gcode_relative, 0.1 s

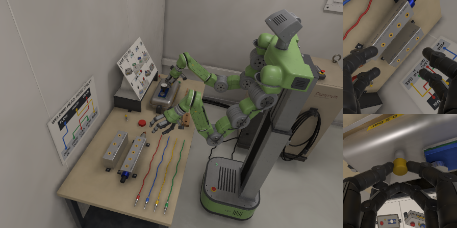R 639 -225 134, 39 -15 -91, 35 94 0, 14, tips 18 -14 145, 18 16 145, -18 5 145, -18 -5 145. L 559 395 252, 60 24 -76, 51 62 60, 64, tips 18 40 147, 18 -40 147, -18 -39 146, -18 39 146. Base. Camera 345 1250 1136, 13 -74 -66, -97 -23 7

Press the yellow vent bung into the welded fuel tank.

T1 G91 G1 X1.0 Y-0.5 Z-2.3 A0.0 B0.0 C0.0 S0.0
T2 G91 G1 X0.0 Y0.0 Z0.0 A0.0 B0.0 C0.0 S64.3
